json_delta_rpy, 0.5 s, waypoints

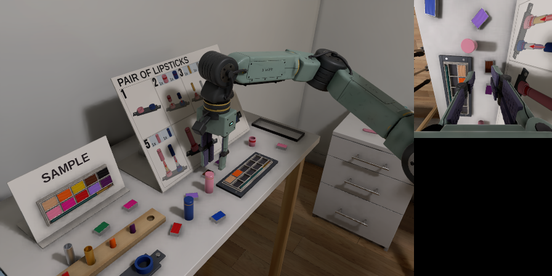R 680 208 53, -1 0 -100, 100 6 -1, 33. Base. Camera 273 775 529, 52 -68 -51, -78 -62 2

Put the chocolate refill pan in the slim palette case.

{"arm": {"position": {"x": 13.3, "y": 10.9, "z": -11.1}, "rotation": {"roll": 0.3, "pitch": -0.4, "yaw": 1.0}}, "base": {"forward": 0.0, "left": -0.1, "turn_left": 0.0}}
